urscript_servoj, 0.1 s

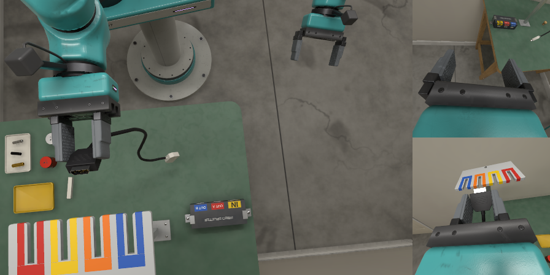R joints -30 21 87 66 -42 99, 695 -98 565, 99 -13 -1, -13 -99 0, 39. L joints 30 11 116 88 34 50, 534 409 250, 84 -33 -43, -35 -94 5, 94. Camera 765 61 958, -13 3 -99, 23 97 0
servoj([-0.5272, 0.3581, 1.5169, 1.1567, -0.7286, 1.7333]) # right
rq_move(150) # right
servoj([0.5162, 0.1979, 2.0186, 1.5368, 0.5945, 0.8671]) # left
rq_move(0) # left

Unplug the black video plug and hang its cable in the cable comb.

servoj([-0.5317, 0.3555, 1.4949, 1.1679, -0.7241, 1.7074]) # right
rq_move(177) # right
